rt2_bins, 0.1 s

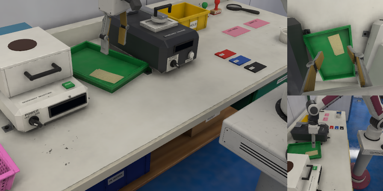R 577 220 142, 12 0 -99, -23 97 -3, 74. Camera -209 794 584, 62 -56 -55, -66 -75 3

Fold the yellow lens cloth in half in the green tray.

1 128 128 128 128 128 128 124
